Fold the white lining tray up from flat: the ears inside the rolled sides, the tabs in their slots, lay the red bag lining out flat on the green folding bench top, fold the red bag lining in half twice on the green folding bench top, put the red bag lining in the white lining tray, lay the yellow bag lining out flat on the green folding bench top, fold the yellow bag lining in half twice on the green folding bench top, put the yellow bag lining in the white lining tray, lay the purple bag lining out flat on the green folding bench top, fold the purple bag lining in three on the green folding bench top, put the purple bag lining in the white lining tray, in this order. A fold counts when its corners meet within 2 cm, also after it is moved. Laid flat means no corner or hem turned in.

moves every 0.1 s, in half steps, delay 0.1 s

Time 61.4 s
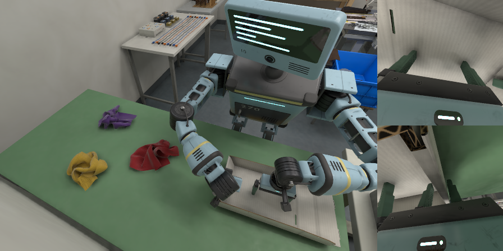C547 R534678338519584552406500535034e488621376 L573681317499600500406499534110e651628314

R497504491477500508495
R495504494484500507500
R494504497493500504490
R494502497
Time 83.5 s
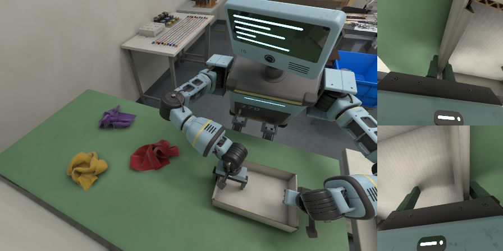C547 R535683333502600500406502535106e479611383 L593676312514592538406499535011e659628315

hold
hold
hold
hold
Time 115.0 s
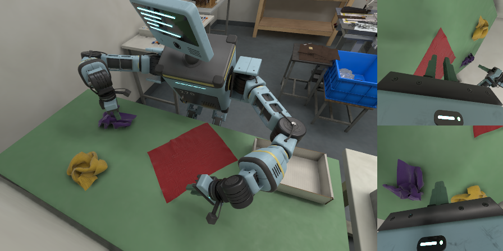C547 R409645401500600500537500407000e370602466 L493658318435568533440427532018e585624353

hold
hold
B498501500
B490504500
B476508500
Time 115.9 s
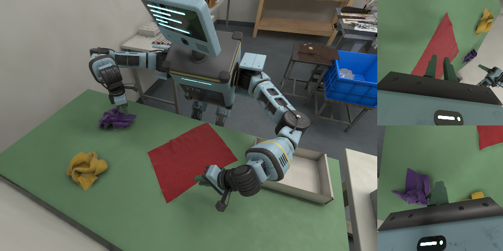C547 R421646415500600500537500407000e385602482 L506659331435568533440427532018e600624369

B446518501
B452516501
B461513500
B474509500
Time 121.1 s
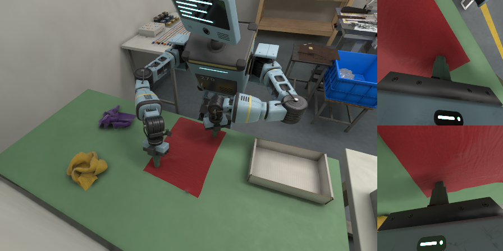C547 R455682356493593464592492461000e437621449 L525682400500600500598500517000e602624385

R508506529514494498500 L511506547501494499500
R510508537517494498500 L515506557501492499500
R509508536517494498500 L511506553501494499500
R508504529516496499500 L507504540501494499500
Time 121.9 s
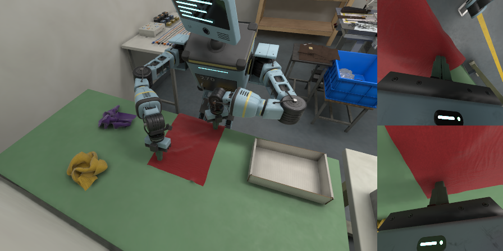C547 R458680366497598478594495465012e433618451 L529680414499600500598501522015e603624385

R519480584496500479540e423484564 L518478505507518519540
R525492603496498476531 L522490506509522524528
R528498611497498473500 L522496506509524527500
R529500613498498472500 L522498506508524529500
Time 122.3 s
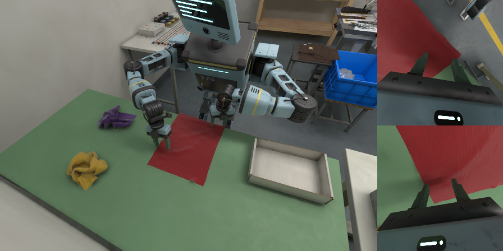C547 R462676385512596476592480466064e416617467 L533676415484598507598516509064e618626388

R528498614498500472500e438516592 L524498508505524528500
R529498613498500472500e443516597 L524498508505524528500
R531498614497498470500e450518602 L524496505503524530500
R529500613498498472500e459520602 L524496505503522530500
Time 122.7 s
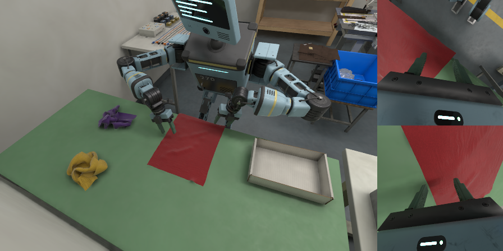C547 R469676409532591474586461467064e404621487 L538675416465592515593536492064e635629395

R528500614498498472500e467518605 L522496506501522530500
R528500614499498470500e474518610 L524498508501522530500
R529500613499498470500e483516610 L524498508501522530500
R529498607498498472500 L522496506499520531500
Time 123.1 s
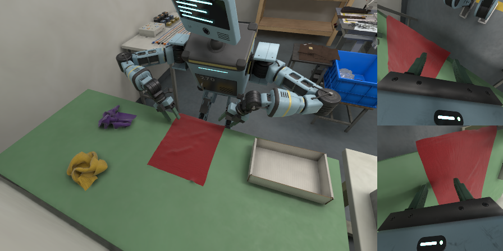C547 R474675433550582472576443468064e398625510 L543674418449583523580556478064e650630405

R523500588498498477500 L518498505499516525500
R515498563499498484500 L513498505500510517500
R509500533500498492500 L506500500500506508500
hold
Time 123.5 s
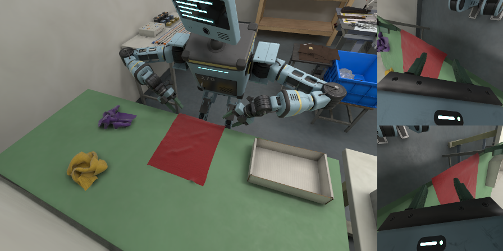C547 R478674449561574472567433470064e398626524 L546673419439574528568567471064e657630412

hold
hold
hold
hold
hold
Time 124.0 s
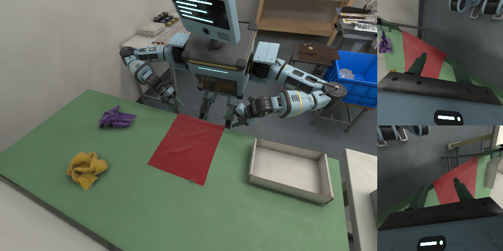C547 R479675450562573472567432470064e398626526 L546673418438573528567568470064e657630412

R497502500
hold
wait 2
R500512500 L497512503500500503500
R503526500499500499500 L493526504
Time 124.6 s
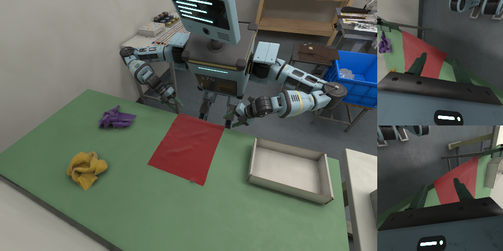C547 R479675450562573472567432470064e398626526 L546674418438573528567568470064e657630412

R507540499499500496500 L489542505503500503500
R510548496499500496500 L481548507503500503500
R519540488499500496500 L471540508e474518478
R527524480499500499490 L463524507500500503490
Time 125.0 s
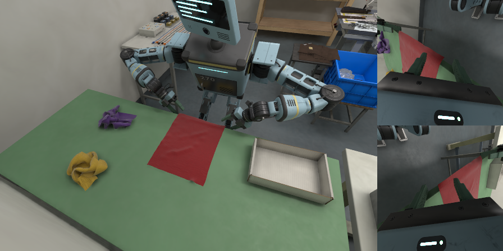C547 R480684449564571472565430471064e398630523 L543682420436571529565570471064e654635409

R527506482 L467504506
R520492489500500500478 L479492509500498500479
R511484497 L491484508
R503484503500500500481 L501484504500500500481
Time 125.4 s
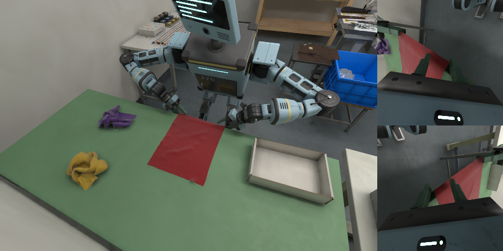C547 R485684446565571471564429471039e398631517 L537683422435571529565571471038e650636406

R496488504 L506488497
R491492503500500500475 L506492495500500500476
R490496501 L506496495
R489498500 L507500493
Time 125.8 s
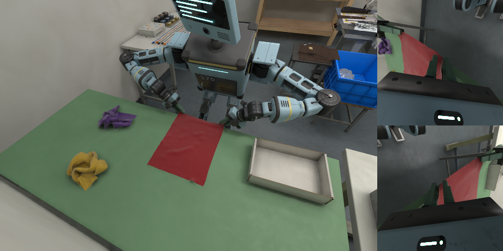C547 R485682447565571471565429471007e398631519 L538681421436571529565571471007e650635407

R490502501 L509502492
R492502500 L506504492
L504504493
hold
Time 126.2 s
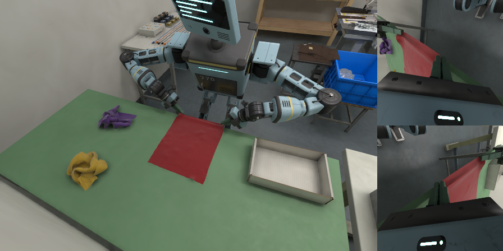C547 R483682447565570471564429471002e398630520 L539680421435570530564571471002e651635407

hold
hold
R495486494509512489500 L502488487513488499500
R493470487518522475500e498486513 L498472480530476502500
R487448471531534460500 L491450470551464504500
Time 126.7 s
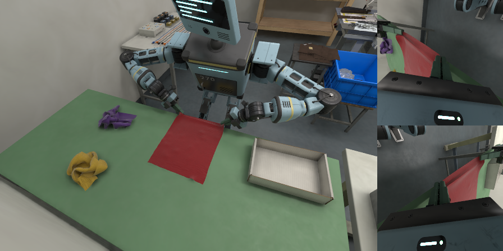C547 R483680446568567471558426465002e398629521 L538678419433567531565574479002e653634408

R483430456543544446500 L483432458569456503500
R479420443551546438500 L479422443579452502500
R474416434554542435500 L476418434583454501500
R471418428556538437500 L475420427585458500500e489496488
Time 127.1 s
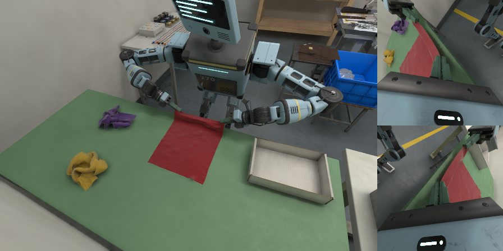C547 R480668438579551467520427434002e398629521 L535666412422551537562573529002e653634409

R470422424555534442500 L472424424581464498500e479498481
R468428420554526449500 L470430421572470495500e471500475
R467432416554520455500e507520441 L470436418570476492500e461506471
R467442416554518458500e512534437 L470444416570478489500e454516469
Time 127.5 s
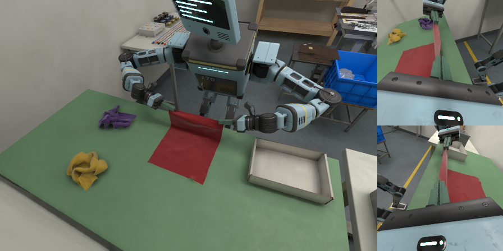C547 R473649419589528464473467410002e399631510 L529648394412528539547534582002e646634403

R466456414559518461500e516534435 L469456414568478485500e450526470
R466482411570520467500e520530428 L467482416571476474500e444528470
R466508411580522474500e526526423 L467510416575476463500e440510469
R466530411585524480500e529510420 L469532414576474453500
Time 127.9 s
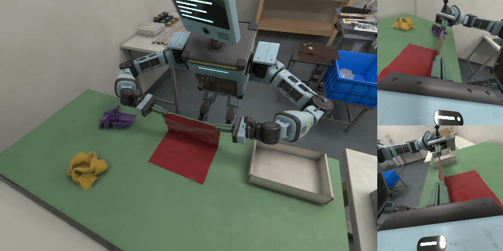C547 R466643400590522463459520411002e403637494 L522641376410521537533480592002e634638396

R466542414588526486500e531492419 L467542416571472447500
R467554418588530494500e533482419 L468554420564468442500
R467562424585532502500e538472420 L470562424558466439500
R469568433573530505500e543474423 L472566433550468445500
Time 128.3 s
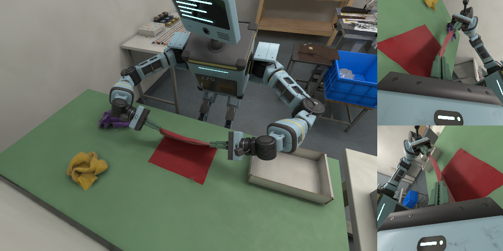C547 R459653382585538465448570451002e411634476 L515651358414538534497430571002e619632389

R472572444562530505500e544484431 L475572441540470454500
R473576448552528506500e550492439 L477576447532472461500
R476572454544526505500e554498438 L482572454528474465500
R483558464534520504500e552500448 L484558463521480472500
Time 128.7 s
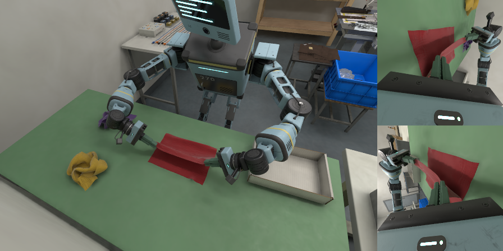C547 R453668370577556469440580496002e422632462 L509667346423556531460420544002e602630386

R487540477523514503500 L489540474513486482500
R492520488511508503500 L496520487507492490500
hold
L501500499
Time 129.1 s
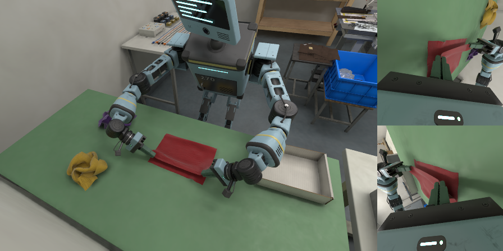C547 R451675365573562471439578514002e428633456 L507674341427561530447421532002e594631386

R497500500
hold
hold
R499500501
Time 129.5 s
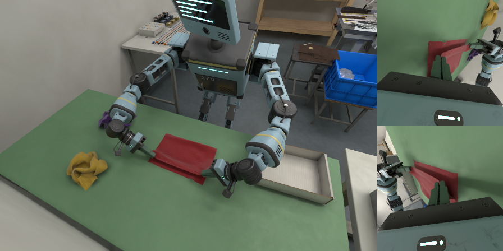C547 R451675365573562471439578513002e428633456 L507674341427561530447421532002e594631386

R497502500501502501500 L499502499500498497500
R493510498507510502500 L493508496502492493500
R490514495511518503500 L486514494503488489500
R489516494513520505500 L483516494505486487500
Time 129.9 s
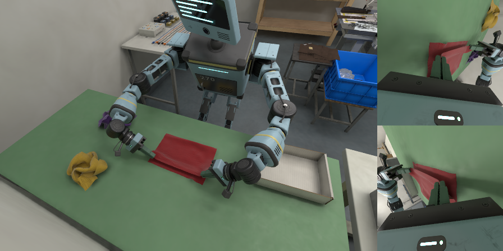C547 R450677365571563469440577519002e428633456 L506675341428563528444423530002e594631386

R490514495510518505500 L486514494505488490500
R496508498506510503500 L493508496
hold
hold
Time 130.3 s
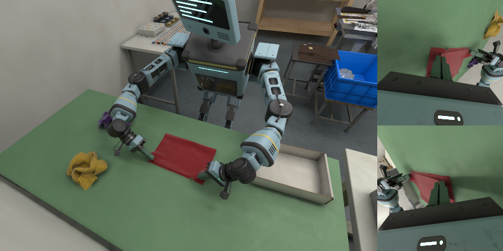C547 R449679364566567466440574529002e425632458 L503678340430567525438425524002e590631386

hold
hold
R497500494501500501500 L497502494500498497500
R496502487 L495504489
R495504483504502502500 L492504483500498497500
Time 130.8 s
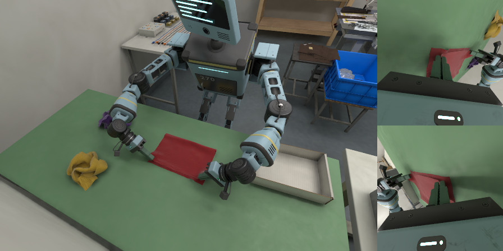C547 R448679363566567466439574529002e428632456 L503678339430567524437426524002e588631386

R496504484 L493504484502498496500
R499498490 L495498491
R500494497500500500516 L497494497500500500516
R499492501 L500492500
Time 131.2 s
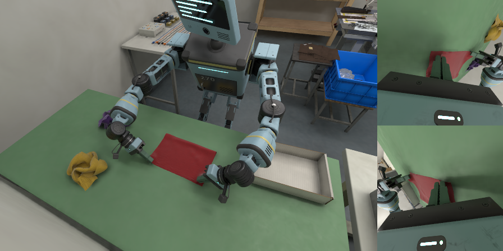C547 R448679361565568467439573531010e432632453 L502678337431568524436427523004e583631387

R494492505 L507494499
R480492514 L523492495
R467490523 L540488493
R465470524 L543470493
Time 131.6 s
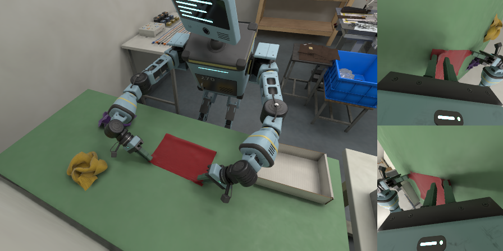C547 R444677364565568467439573531018e428631456 L506676336431568524436427523018e588630386

R473452520 L536454494
R481448515 L523448495
R490458510e486470511 L511456497e510472499
R497474503e494478505 L504474499
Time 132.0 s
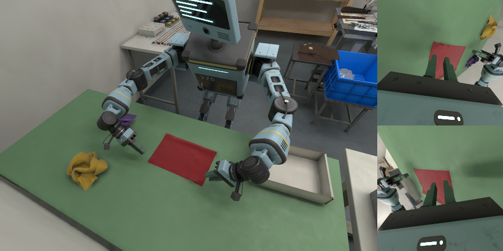C547 R440668367565568467439573531018e423626460 L512666335431568524436427523018e593625385

hold
hold
hold
R504500502497494508482 L497498506486514500482
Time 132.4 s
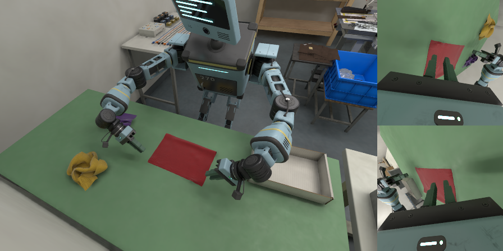C547 R440666367565568467439573531018e423625460 L512665335431568524436427523018e594624385

R510498505492484518500 L495498510469530499500
R517494509487474526500 L494494517450550500500
R521494513484466532500 L492496521436566500500
R524496513483462538500 L491494522431576499500e501474499
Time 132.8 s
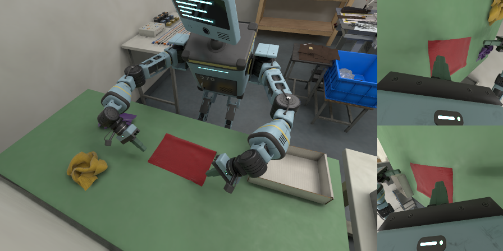C547 R443666369558576471423563513000e422622461 L511665338439576522451442565000e594621385

R524498513485460536500 L489496521435580498500
R525500512486458535500 L491500522438582495500
R522502512488458534500 L491502522442584494500
R525504512491458534500 L491504522446586493500e486484502
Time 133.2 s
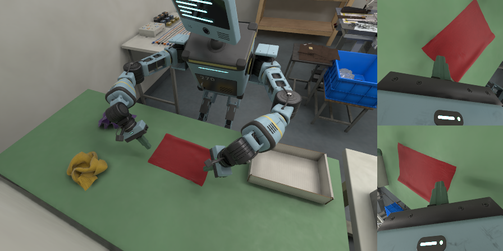C547 R448666371544587478410540481000e422617461 L509664343453587515502483599000e593617385

R524504513492456532500 L489504524448590491500e483482502
R524506513493454531500e516476488 L489506521452590490500e480486502
R525508512496454531500 L489508521456592489500e476486504
R525512512499454528500 L492510521461594485500
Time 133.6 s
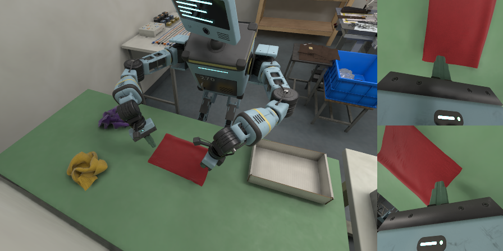C547 R453667374530594484414520453000e424614459 L507666347466594510557512581000e590615385

R524512513501452527500 L492512521464594485500
R524516513503452527500 L489516524469596482500
R525516512503452527500 L489516524472598479500e466490508
R525520512505452526500 L491520522476596481500e467492506
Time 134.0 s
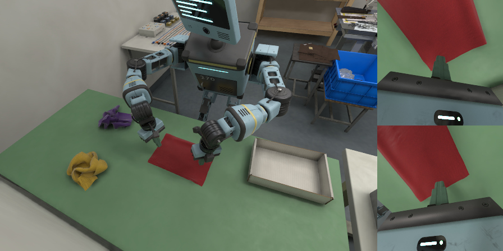C547 R459670377512599494437503422000e430611454 L504669352485599502598515510000e582613387

R521524511506456521500 L494524520481588480500e470498506
R515540508507466516500 L494540514488566484500
R508556506504480510500 L496554507493540490500
R504550502501492504500e507516493 L499552501496518496500
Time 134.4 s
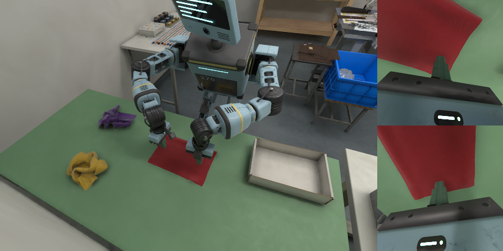C547 R462678379500600499458500409000e435613451 L503677356496600496592502461000e577615388

R501534499 L500536503
R499516493497492500500 L504516510501492499500
R496508484494482503500 L511508523504482499500
R491504470490464504500 L517506544507464496500
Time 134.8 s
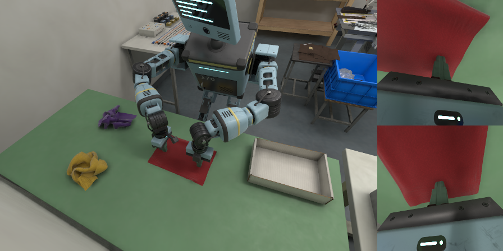C547 R462683378499600497465497406000e436615450 L504681358497600496593501464000e577617387

R490502457486448505500 L524506563509448495500
R494502459486442508500 L522506573506440497500e530488494
R498502463487438510500 L516506575503436500500e528484495
R507502469490438510500e510500493 L510506581501436499500e517486500
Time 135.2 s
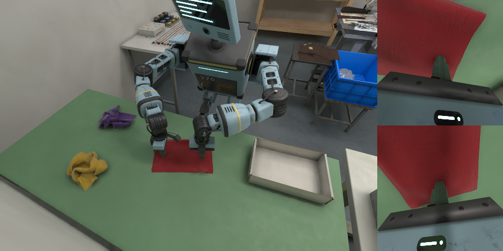C547 R461683370497599487506487401000e437617448 L508681372499600499600501505000e584614386

R516502471490438510500e514498492 L505506584501434499500e509486497
R528502474493436510500e517502489 L498506585501434499500e500488503
R536502483495438510500e520504486 L495506585501436499500e492490500
R546502487498438510500 L490506586500436500500e484490504
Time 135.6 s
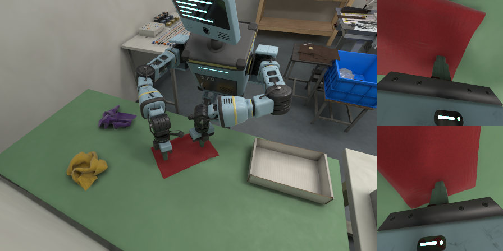C547 R466682365498598481550485415000e441617446 L508681389500600499587500549000e584611387

R554504493501438510500 L486506584500436500500e477492505
R559504502504438510500 L481506582503436500500e466494508
R559504507505440509500 L478506576503438500500e464492509
R551504510505452506500 L481504562500450500500
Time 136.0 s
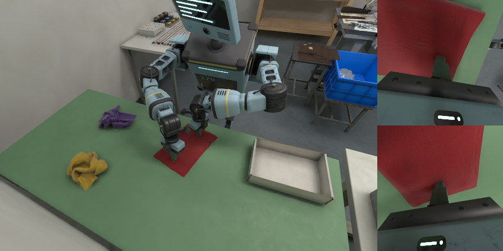C547 R477682364499598482581490442000e445617444 L505682404500600500560500580000e580610388

R537504510506466503500 L486504546500464500500
R520504506504482502500 L491504525501480499500
R507504502501494501500
hold
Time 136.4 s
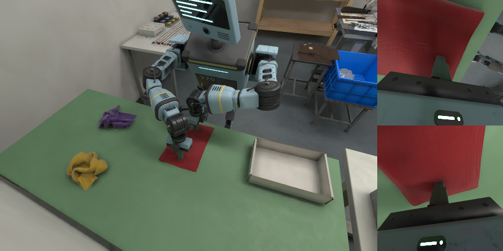C547 R483682366499599484591494460000e449617443 L502682412500600499541500591000e574608389

L500506503501498501500
hold
hold
R504504513506502497500 L508504512501502499500
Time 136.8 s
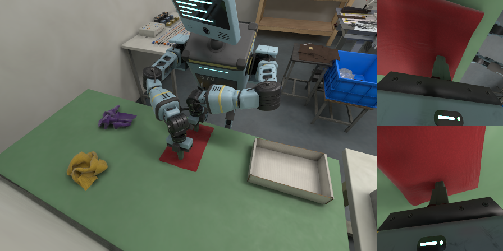C547 R483682366499599484592495460000e449617442 L502682412500600500541501591000e574608389

R510506529511504497500 L518504522501504499500
R517506547516508499500 L530504535500506500500
R522506561518508499500 L537504542500506500500
R522506559518508499500 L536504541501506499500
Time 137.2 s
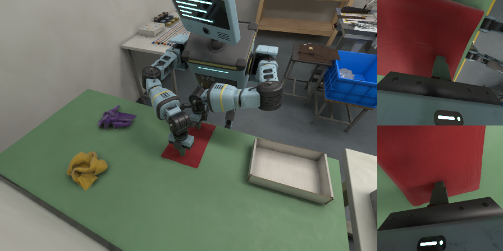C547 R486683375500600494590498457000e447617443 L508682419499600500544501590000e577608388

R517502544513506499500e493492504 L526502530501504499500e507492502
R509492527e491484505 L515492516500504500500
R504480518503502497540 L510480505501506501540
R502470534496500490540 L514470500504522510540
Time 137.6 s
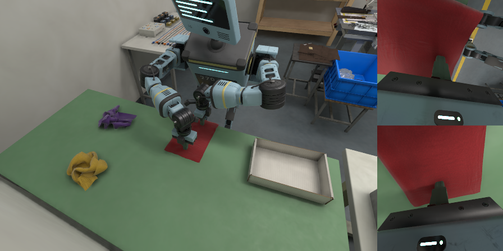C547 R489682381500600499589500454000e446615444 L511681423499600500547501588000e578606388

R502470561491498481540 L525470501505542520540
R503480585488498473540 L532480502505558528540
R504490598487498468538e397508578 L538490503505566534532
R504496606485498467500e400512592 L542496501500572538500e622532495
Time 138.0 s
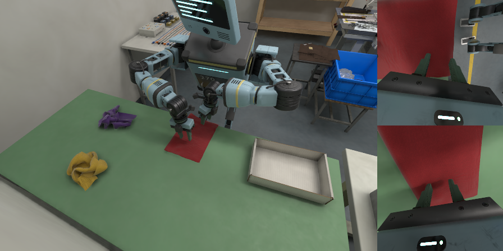C547 R489677395515599493588483456048e431613453 L517675423484599506573508568053e591607386

R507496612484498466500e405522603 L545498501496574542500e629532508
R508494611484498466500e416528609 L542494501492572544500e627534518
R505502613484496466500e426536614 L544500503487570545500e622542533
R505496605485496467500 L540496501483564546500
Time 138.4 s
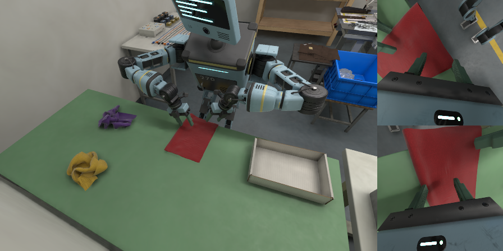C547 R491676422542589480580454462064e408619480 L527674423457588518590541515064e624616390

R506496602487498468500 L540498501482558545500
R506500591488498473500 L535498502480552540500
R504500574489498477500 L528498501482542533500
R503500552492498483500 L520498501487530526500
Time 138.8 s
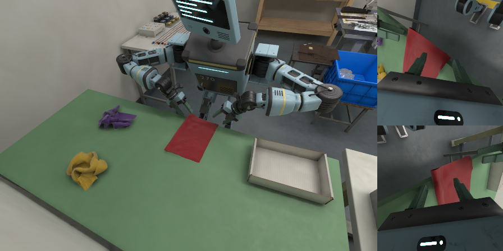C547 R492675441559576473569435469064e399625503 L535674423440576526573565477064e644623400

R501500527
L503500500
hold
hold
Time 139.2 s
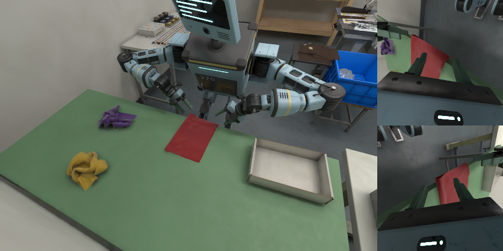C547 R492675444562573472567432470064e398626508 L536673423438573528567568470064e647624402

R506514500499500499500 L500514500500502500500
R510528499 L497528500500502503500
R514544498499500496500e505516485 L494544500501500504500
R521550494499500496500e506526478 L490550501
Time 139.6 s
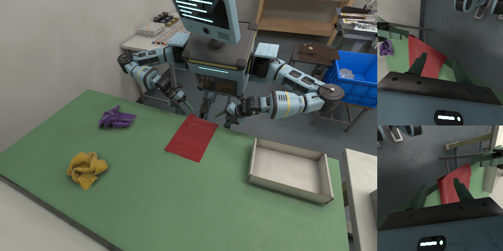C547 R493678444563572472566431471064e399628507 L536677423437572528566569470064e647625402

R530542485e510528461 L476542506503500503500
R535524478499500499489 L460524510501500501492e457514472
R530502482 L461506512e457502472
R521488491500500500480 L471490510500500500483
